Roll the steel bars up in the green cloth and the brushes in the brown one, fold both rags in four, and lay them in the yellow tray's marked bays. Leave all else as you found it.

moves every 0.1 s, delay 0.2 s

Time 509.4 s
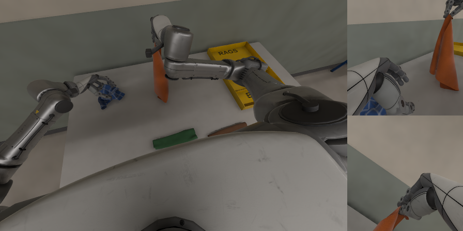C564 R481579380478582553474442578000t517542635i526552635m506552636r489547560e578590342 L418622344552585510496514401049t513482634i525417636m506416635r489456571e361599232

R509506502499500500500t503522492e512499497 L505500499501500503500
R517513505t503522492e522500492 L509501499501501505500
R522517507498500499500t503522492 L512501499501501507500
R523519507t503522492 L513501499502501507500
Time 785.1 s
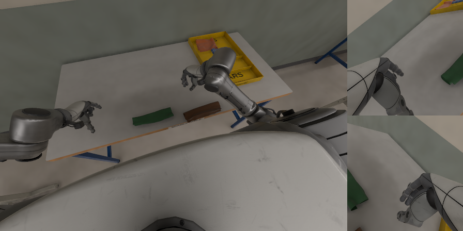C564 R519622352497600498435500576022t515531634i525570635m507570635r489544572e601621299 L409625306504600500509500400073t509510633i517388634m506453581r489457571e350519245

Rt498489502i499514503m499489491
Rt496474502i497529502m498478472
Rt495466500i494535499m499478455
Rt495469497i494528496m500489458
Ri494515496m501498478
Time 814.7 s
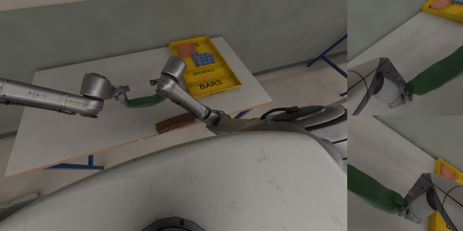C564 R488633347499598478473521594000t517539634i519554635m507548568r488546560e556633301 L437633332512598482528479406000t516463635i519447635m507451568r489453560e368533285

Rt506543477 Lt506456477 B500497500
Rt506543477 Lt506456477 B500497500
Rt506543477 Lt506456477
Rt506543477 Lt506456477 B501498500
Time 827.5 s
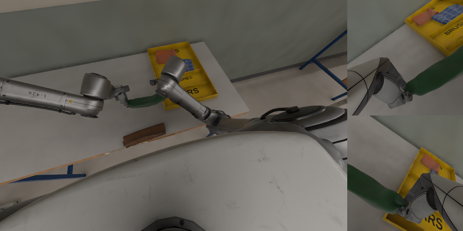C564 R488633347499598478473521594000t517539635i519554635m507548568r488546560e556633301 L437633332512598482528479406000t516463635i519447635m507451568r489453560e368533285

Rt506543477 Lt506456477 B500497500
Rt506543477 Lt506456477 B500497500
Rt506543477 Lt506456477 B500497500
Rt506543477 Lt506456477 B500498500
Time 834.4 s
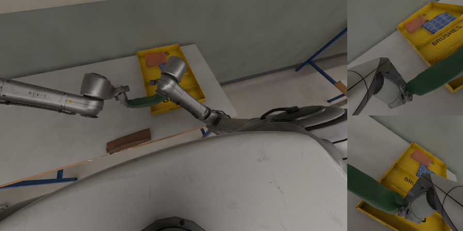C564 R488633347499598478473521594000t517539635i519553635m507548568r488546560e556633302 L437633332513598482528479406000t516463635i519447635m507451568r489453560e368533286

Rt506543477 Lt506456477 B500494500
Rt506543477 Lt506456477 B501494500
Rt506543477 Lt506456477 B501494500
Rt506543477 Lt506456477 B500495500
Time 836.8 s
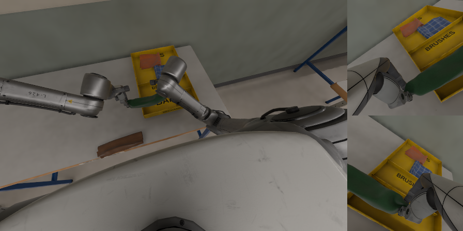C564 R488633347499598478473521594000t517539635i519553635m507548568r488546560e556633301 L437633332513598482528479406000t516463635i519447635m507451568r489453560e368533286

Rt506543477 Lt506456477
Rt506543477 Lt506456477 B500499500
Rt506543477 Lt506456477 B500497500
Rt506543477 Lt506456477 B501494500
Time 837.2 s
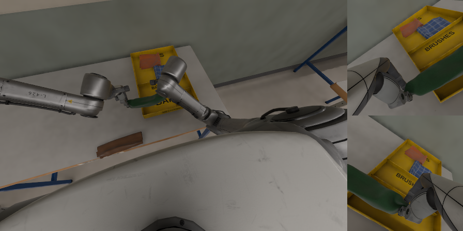C564 R488633347499598478473520594000t517539635i519553635m507548568r488546560e556633301 L437633332512598482528479406000t516463635i519447635m507451568r489453560e368533286

Rt506543477 Lt506456477 B501492500
Rt506543477 Lt506456477 B501489500
Rt506543477 Lt506456477 B501487500
Rt506543477 Lt506456477 B502485500
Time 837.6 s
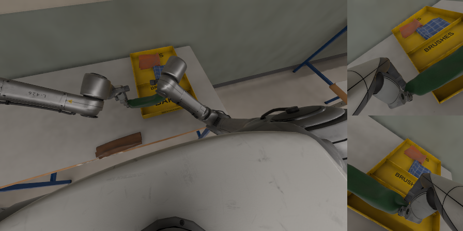C564 R489633347499598478473521594000t517539634i519554635m507548568r488546560e557633302 L437633332513598482528479406000t516463635i519447635m507451568r489453560e369533286

Rt506543477 Lt506456477 B502484500
Rt506543477 Lt506456477 B501483500
Rt506543477 Lt506456477 B501483500
Rt506543477 Lt506456477 B501484500
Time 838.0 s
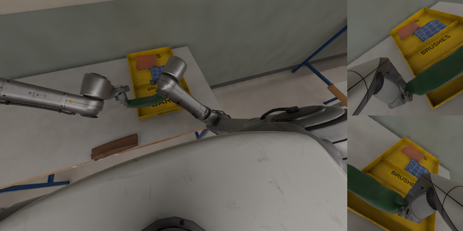C564 R488633347499598478473521594000t517539634i519554635m507548568r488546560e557633302 L437633332513598482528479406000t516463635i519447635m507451568r489453560e369533286

Rt506543477 Lt506456477 B502485500
Rt506543477 Lt506456477 B501487500
Rt506543477 Lt506456477 B501490500
Rt506543477 Lt506456477 B501492500
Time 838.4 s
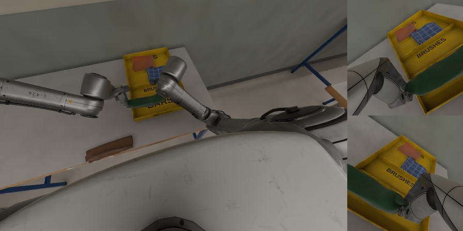C564 R488633347499598478473520594000t517539634i519554635m507548568r488546560e556633302 L437633332512598482528479406000t516463635i519447635m507451568r489453560e368533286

Rt506543477 Lt506456477i509541472 B501494500
Rt506543477 Lt506456477
Rt506543477 Lt506456477
Rt506543477 Lt506456477
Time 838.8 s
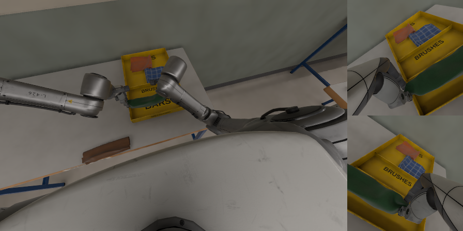C564 R488633347499598478473521594000t517539634i519554635m507548568r488546560e556633301 L437633332512598482528479406000t516463635i519447635m507451568r489453560e368533285

Rt506543477 Lt506456477
Rt506543477 Lt506456477
Rt506543477 Lt506456477
Rt506543477 Lt506456477
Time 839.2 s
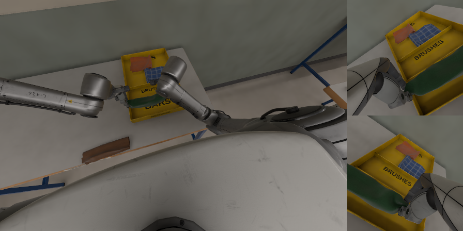C564 R489633347499598478473521594000t517539634i519554635m507548568r488546560e556633301 L437633332513598482528479406000t516463635i519447635m507451568r489453560e368533286

Rt506543477 Lt506456477
Rt506543477 Lt506456477
Rt506543477 Lt506456477
Rt506543477 Lt506456477
Rt506543477 Lt506456477
R502499500t506543477 L502499500t506456477
R503500501t506543477 L503500501t506456477
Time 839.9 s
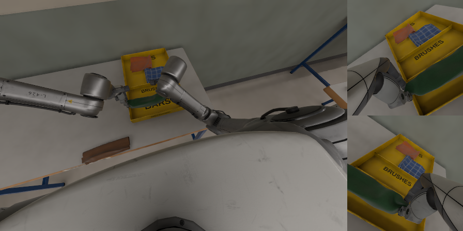C564 R488633347499598478473521594000t517539634i519554635m507548568r488546560e556633301 L437633332513598482528479406000t516463635i519447635m507451568r489453560e368533285

R505501504t506543477 L505500503t506456477
R508501506501500500500t506543477 L507501505501500500500t506456477
R510502507t506543477 L509502507t506456477
R511502508501499501500t506543477 L510503508501499501500t506456477
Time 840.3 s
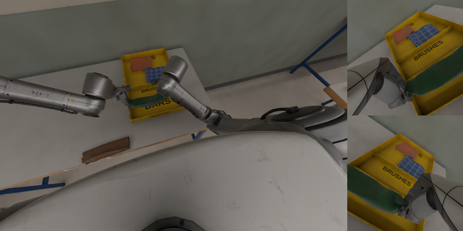C564 R490634349499598479473520594000t517539634i519554635m507548568r488546560e558633301 L439634333513598483528480406000t516463635i519447635m507451568r489453560e369534287

R511502509501499501500t506543477 L510502508t506456477
R511503509t506543477 L511502508502500500500t506456477
R510503508501500500500t506543477 L510502508t506456477
R510503507t506543477 L509503508501500500500t506456477
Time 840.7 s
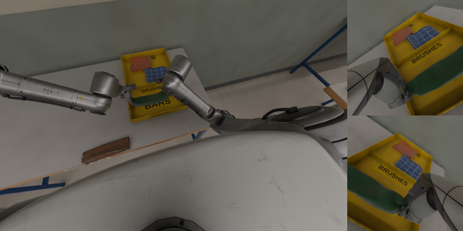C564 R494636353499598480472519594000t517539634i519554635m507548568r488546560e562633301 L443636337512598484528481406000t516463635i519447635m507451568r489453560e373536291

R509504507502500501500t506543477 L508504507501500501500t506456477
R508506507t506543477 L507506506502500501500t506456477e509505509
R506508506t506543477 L506508505t506456477
R504510504501500500500t506543477 L504510504502500500500t506456477
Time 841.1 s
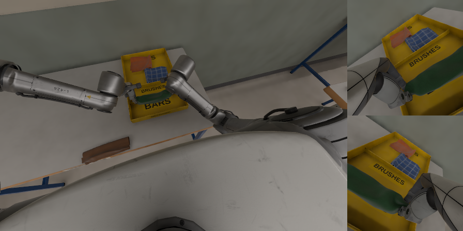C564 R497638356498598482472517594000t517539634i519554635m507548568r488546560e566633300 L446638341511598486528483406000t516463635i519447635m507451568r489453560e376539295

R503511503502500500500t506543477 L503512503t506456477
R503511503502500501500t506543477 L502512503502500500500t506456477
R503512502502500501500t506543477 L502511502t506456477
R503512501t506543477 L502512501502500500500t506456477
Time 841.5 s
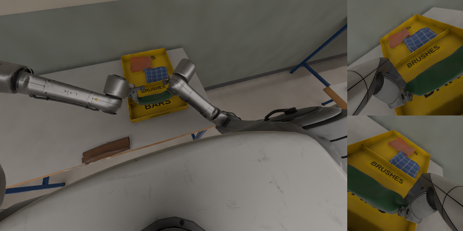C564 R499643358498599483472516595000t517539634i519554635m507548568r488546560e569634298 L448643343511599487528485405000t516463635i519447635m507451568r489453560e378544297

R502512500502500500500t506543477 L501512500t506456477
R501512499t506543477 L501513498502500501500t506456477
R501513497502500501500t506543477 L501512497t506456477e503510502
R502512496t506543477 L501512496t506456477e504512502
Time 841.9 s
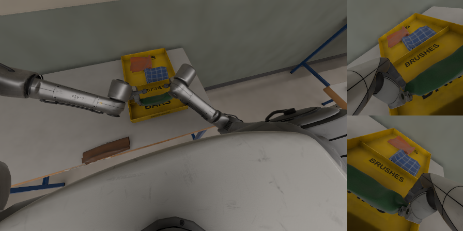C564 R499649359498599485472514595000t517539634i519554635m507548568r488546560e571635295 L448649343510599489528487405000t516463635i519447635m507451568r489453560e379550297

R502511494t506543477 L501511494501500500500t506456477e502512500
R502510493501500501500t506543477 L501510493502499500500t506456477e501513499
R501508494t506543477 L501508494t506456477
R502505495501500500500t506543477 L501506495501500500500t506456477
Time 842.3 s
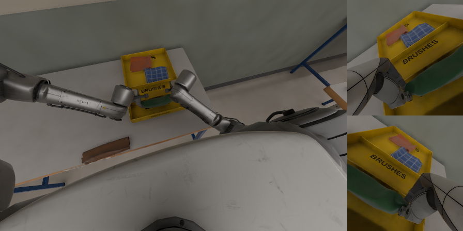C564 R500654357496599487472512595000t517539634i519554635m507548568r488546560e573636290 L449654342510599491529489405000t516463635i519447635m507451568r489453560e379554297

R501503497t506543477 L501502497t506456477
Rt506543477 Lt506456477
Rt506543477 Lt506456477
R501498499t506543477 L500499499t506456477
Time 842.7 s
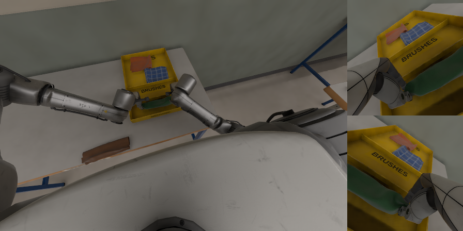C564 R500656356496599488472511595000t517539634i519554635m507548568r488546560e574637288 L449656341510599492529490405000t516463635i519447635m507451568r489453560e380556297

Rt506543477 Lt506456477
Rt506543477 Lt506456477
Rt506543477 L500499498t506456477
R500499499t506543477 Lt506456477
R501500498t506543477i509458472 L500500498t506456477
R501501496501499500500t506543477 L501501497t506456477
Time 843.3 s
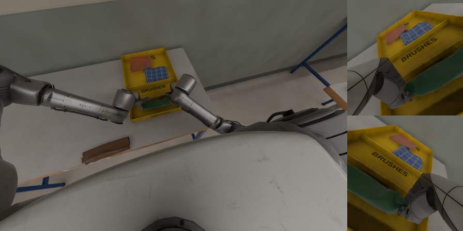C564 R500656356496599488472511595000t517539634i519554635m507548568r488546560e574637288 L449656341510599492529490405000t516463635i519447635m507451568r489453560e379556297

R501502495t506543477 L502502495501500500500t506456477
R501503495501500501500t506543476i509458471 L502503495t506456477
R501503495t506543476 L502503495501500501500t506456477
R501504495501500501500t506543476 L502503496501500501500t506456477
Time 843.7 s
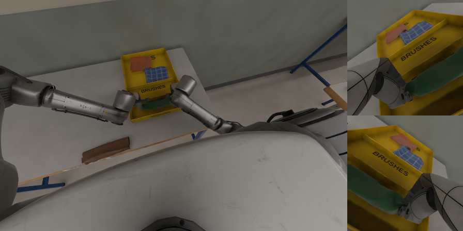C564 R500657355497599489471510595000t517539635i519554635m507548568r488546560e575637286 L449657339510599493529490405000t516463635i519447635m507451568r489453560e379558297

R501504496t506543477 L502504496t506456477
R500504496501500500500t506543477 L502504496501500500500t506456477
R499503496501500500500t506543477 L502504497502500500500t506456477i509541472
R499502496501500500500t506543477 L502503498t506456477
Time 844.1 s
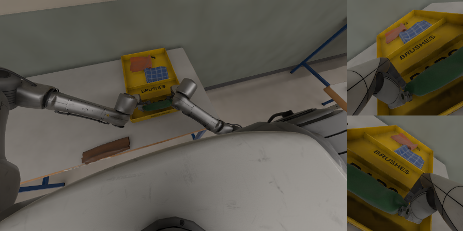C564 R501659354495599490471509595000t517539635i519553635m507548568r488546560e576638284 L450659338509599494529491405000t516463635i519447635m507451568r489453560e380561297

R500502498t506543477 L501502498t506456477
Rt506543477 Lt506456477
Rt506543477 Lt506456477
R500499499t506543477 Lt506456477
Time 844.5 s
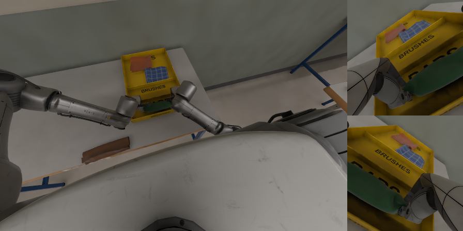C564 R500660353496599491471508595000t517539635i519553635m507548568r488546560e576638283 L451660338509599495529493405000t516463635i519447635m507451568r489453560e380562297

Rt506543477 Lt506456477
Rt506542478i509459472 Lt506457478
Rt503530486i505472483m500500502r501499503 Lt504468486i506528484m500501503r500501502
Rt500506496i500500497m500498507r501499506 Lt500493496i500499498m500501506r500503507
Rt498488500i498521501m500499508r501497510 Lt498510499i498479500m500503509r500502506
Rt497485500i497524500m500500507r500498508 Lt498514499i498475500m500501509r500503508
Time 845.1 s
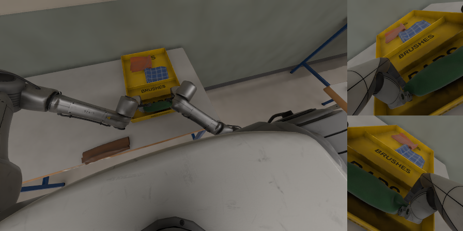C564 R500660353496599491471508595000t517539634i519555635m507548570r489545563e576638283 L451660338509599495529493405000t516463634i518446635m507452571r489455563e380562297

Rt497482501i498524501m500500503r500499505 Lt497517501i498475500r500501506
Rt499492500i499509500m500500502r500500502 Lt499508501i499490501
Rt500499500i500501500m500500502 Lt500501501i500499501m500499501
Ri500497500m500500502
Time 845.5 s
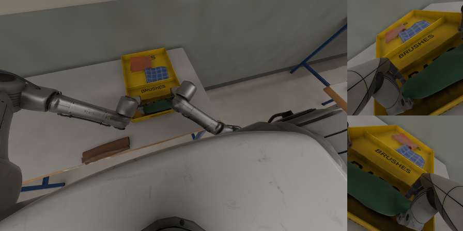C564 R500660353496599491471508595024t514523634i516580635m507547577r489544571e576638283 L451660338509599495529493405024t514477634i516420635m507454579r489457571e380562297

Rt500504500i500499500m500500502 Li500503500
R500499498t501507499i501496499m500500501r500500499
Rt501511498i501492498m500500497r500500497
Rt501511498i501491498
R501499499t500507499i500494499m500500496r500500497 L501499498
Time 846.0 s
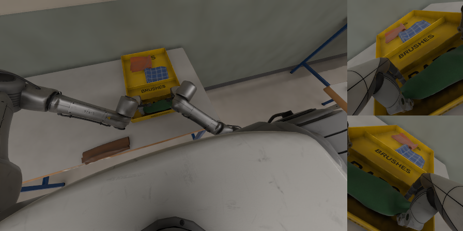C564 R500660353496599491471508595017t515528634i517576635m507547579r489543571e576638283 L451660338509599495529493405021t514475634i516423636m507453580r489457572e380562297

Rt500502500i500499500m500500497r500500497
Rt499499501i499502501m500500497r500500497
Rt499497501m500500497r500500497
Ri499502501m500501499r500501498
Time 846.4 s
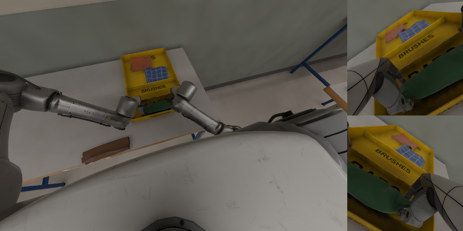C564 R501660353496599491471508595006t516536632i517569633m507547574r490544567e576638283 L451660338509599495529493405021t514475634i516423636m507453580r489457572e380563297

Rm500500501r500501500
R500499498i500501501m500500503r500501502
Rm500500503r500500503
Rt500499500m500500503
Rr500499502
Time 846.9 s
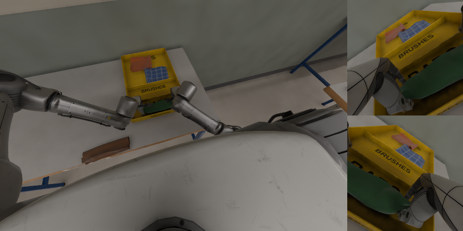C564 R501660352496599491471508595010t516533633i517573635m507547574r490545566e576638282 L451660338509599495529493405021t514475634i516423636m507453580r489457572e380563297

Rt500499501m500500502r500499502
hold
Rm500500502 L500500498t500501500i500499500
R503499500t500498500i500502500r500500501 L497499498t500503500i500497500
R506499501t499493500i500505500m500500502r500500502 L494499497e498496499
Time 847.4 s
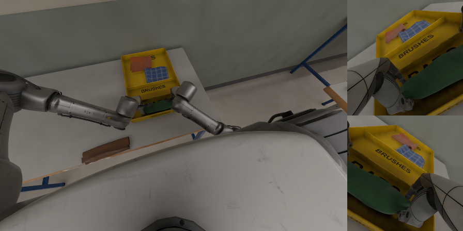C564 R501660352496599491471508595011t516532634i517573635m507547577r490543569e576638282 L451660337509599495529493405021t514475634i516423636m507453580r489457572e380563297

R510498502t498490500i499506500m500500502r500500502 L490498496
R514497503 L488497495
R515495503e513495503 L487495495
R513493503i500501500 L487492495
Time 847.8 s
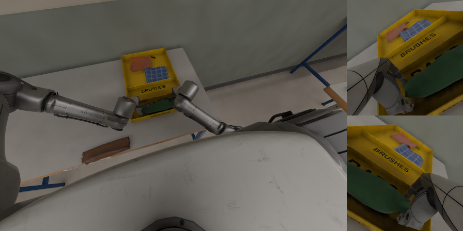C564 R504660354496599491471508595023t514524634i516579635m507547580r490543571e579637282 L447660336509599495529493405025t514478634i517420636m507453580r489457572e377561295

R511489503 L489489496
R508486501 L493486497
R505483500 L496483497
R504482500501500500500 L497482497e496483499
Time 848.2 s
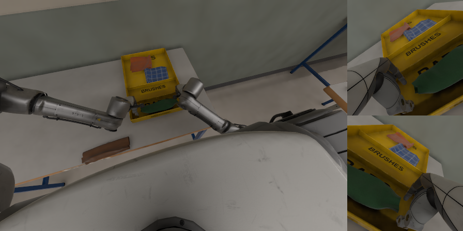C564 R509656355495599491471508595025t514522634i516579635m507547580r490543571e583636284 L443656335509599495529493405026t514478634i517420636m507453580r489457572e373557291

R503482499 L498482497
R503481498 L498482497
R503481497 L499481496501500501500
R503481497501500500500 L500481496
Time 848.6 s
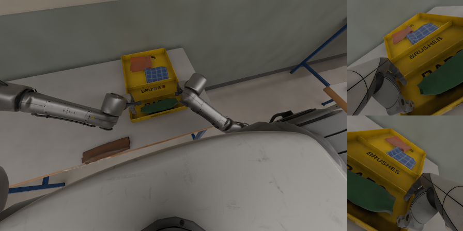C564 R510649355495600492471507596025t514522634i516580635m507547580r490543571e583635286 L441649334509599495529493405026t514478634i517420636m507453580r489457572e371551290

R503482497 L500482496
R503482496 L499482495501500500500e497486498
R502482496501500501500 L499482495
R502482496 L500482495
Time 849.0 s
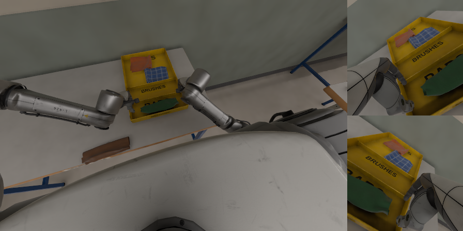C564 R511641354495600493471506596025t514522634i516580635m507547580r490543571e583634289 L441641333508600497529495405026t514478634i517420636m507453580r489457572e370546289

R503482497e500494508 L500482496501500501500
R503484497501500500500e501494508 L500484496
R502488497 L500488496
R501492498 L500492497
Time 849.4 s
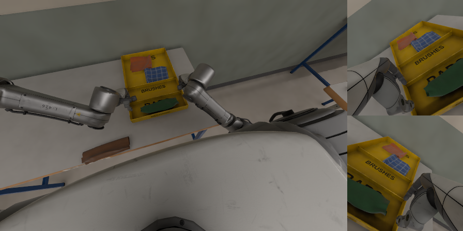C564 R512634353494600494471504596025t514522634i516580635m507547580r490543571e583633291 L441634331508600499529496404026t514478634i517420636m507453580r489457572e369541288

R501495499 L500495498
L500498499
hold
hold
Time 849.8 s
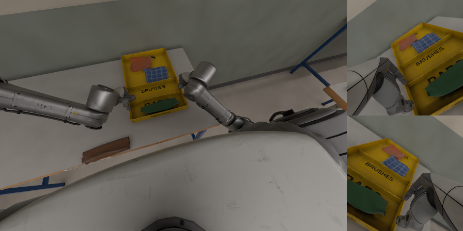C564 R513632352494600494471504596025t514522634i516580635m507547580r490543571e583633292 L441632331508600498529496404026t514478634i517420636m507453580r489457572e368539287

R495499495t500503500i500498500 L497499496t501497500i500502500
R489499491t501506500i500495500 L493499492501500500500t501493500i500506500
R481499486t501509500i500491500 L487500487t502490500i500509500
R475500482501500501500t502511500i500489500 L483501484501500499500t502489500i500511500e485498481
R470500479t500504499i500495499 L480501481t501495500i500506500
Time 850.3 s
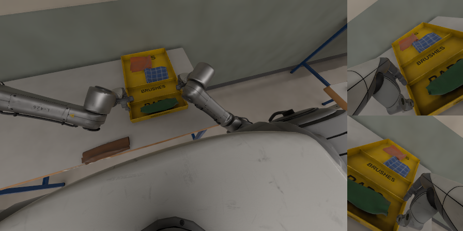C564 R508632349494600495471504596017t515527634i516575636m507547580r490543571e579634292 L438632328507600499529497404017t515472634i517425636m507453580r489457572e365540284

R468500477t502517495i503483495m500500498r500500498 L479500480t501496500i500506500
R467499477500500501500t500499500i500498500m499500500r500500501 L479500479501501500500t500497499i500505499
R468500477t500500501i500499501r500500501 L478500480t501489497i501512497m500500498r500500498
R468501477500500501500t499501500i499500500r500500501 L479500480t500499500i500502500m500500501r500500499e483497469
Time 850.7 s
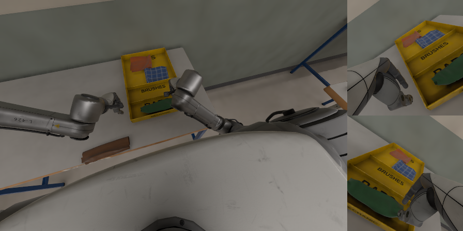C564 R495632341493600496471502596000t517540632i518561633m507547579r490543570e568637291 L429632320508600500529498404006t516465634i517433636m507453580r489457572e358539273

R468500477t502520493i503481492m500500497r500500497 L479500480501500499500i500498501m500500501r500500501e486494469
R469500477500500501500t500499500i500501500m500500501r499500500 L479501480r500500501e491485476
R469500477500500501500t500504499i501496499m500500499r500500499 L479501479e494479480
R469500477t498496502i499505502m500500497r500500497 L480500480e493481478
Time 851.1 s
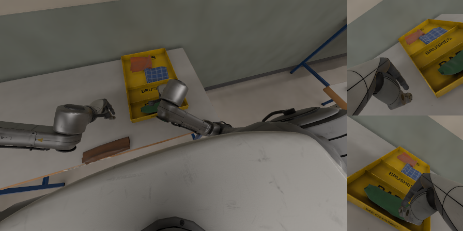C564 R482633332492600496472501596000t518544631i518557632m506547578r489543569e557639289 L420633312509600502528499404003t516464634i517435636m507453580r489457572e352537260

R469500477500500501500t499496502i499505502m500500501r500500501 L480500480500500500500e492489472
R469500477501500501500t498493502i498508503 L480500480501500499500e491493466
R469501477501500502500m500500502 L481501479e490499460
R470502476m500501501 L483502479e490504457
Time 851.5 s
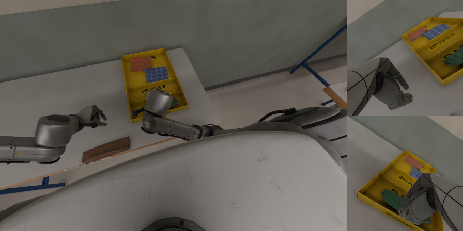C564 R468633322491600497472500596001t516538634i517563635m506547579r489543570e545639286 L411633304510599503528500404004t516464634i517435636m507453580r489457571e349531248

R471503475 L484503480e493506459
R471504475499501501500e478498494 L485504479500500499500e495505460
R472505475e482495506 L487505479e497503462
R472505474500500501500e484492516 L487505479e499502464
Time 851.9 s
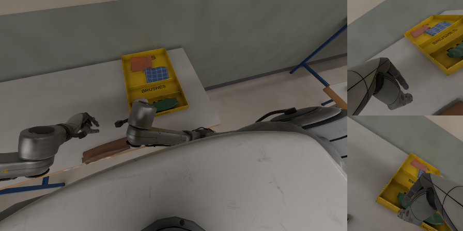C564 R455635312490599497472500596005t516535634i517566636m507547580r489543571e536639283 L404635296511599503528500404004t516464634i517435636m507453580r489457571e346533231

R472505474e483490519 L487505479
R472505474499499502500e480488518 L487505479501501499500
R472504475e478487517 L487505479e503497469
R472504474e476486516 L487505479500500499500
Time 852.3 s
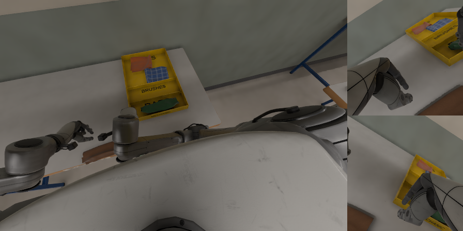C564 R443637302489599497472499596005t516535634i517566636m507547580r489543571e528635290 L398637287512599504528500404004t516464634i517435636m507453580r489457571e346533218

R472505474499500501500e474484514 L487505479
R474506475e474484513 L488506480500500499500
R476508477499500501500e476484512 L489508481
R482512481e483487510 L493513483
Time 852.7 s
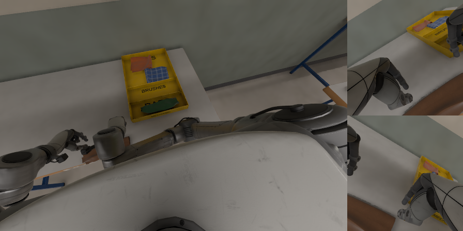C564 R431640291488599497473500596005t516535634i517566636m507547580r489543571e518628296 L393640279513599504528500404004t516464634i517435636m507453580r489457571e348531208

R488516485499500501500e490491509 L496517486
R495516491e496494508 L499517491
R499513495e499497507 L501513495500500499500
R501507498e501498504
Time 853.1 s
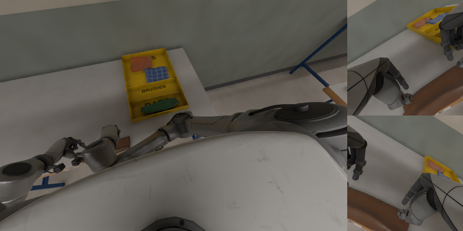C564 R425646285487599497473500596005t516535634i517566636m507547580r489543571e513624299 L390646273513599504527500404004t516464634i517435636m507453580r489457571e348533207

R501502499 L502501499
L501499499
hold
hold
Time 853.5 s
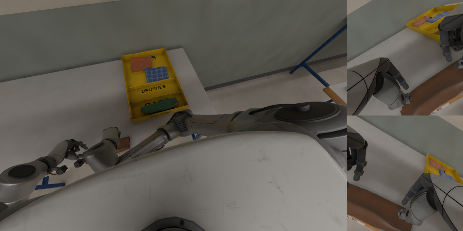C564 R424648284487599496473500596005t516535634i517566636m507547580r489543571e513624300 L390648273514599504527500404004t516464634i517435636m507453580r489457571e348534207

hold
R502499500 L501499500
hold
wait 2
R502501499e499498504 L502500500
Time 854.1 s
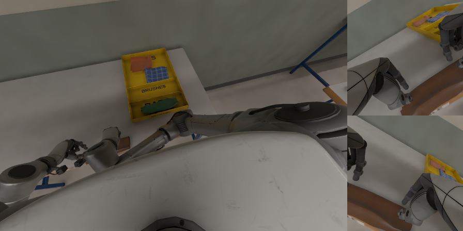C564 R425648284487599496473500596005t516535634i517566636m507547580r489543571e513624300 L390648273514599504527500404004t516464634i517435636m507453580r489457571e348534207

R502503499e498496507 L502502500
R501505499e498495508 L502505500
R501507499e499495507 L503507500
R501509499e499495507 L504509499
R501509499e499496507 L504509499
